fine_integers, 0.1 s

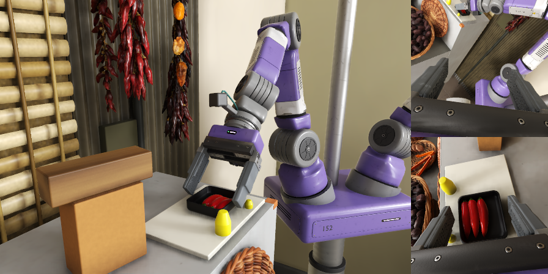R 376 -506 36, 53 -52 -67, -70 -71 0, 86. L 388 39 227, -25 -87 -42, -93 11 34, 94. Camera 871 -633 266, -94 22 -25, 22 97 0
37607,-50640,3582,24207,-9926,10764,8559,38839,3931,22683,15231,-13762,5715,9400

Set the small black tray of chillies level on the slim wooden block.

37680,-50626,3105,24205,-9934,10762,8559,38827,3944,22689,15227,-13763,5714,9400
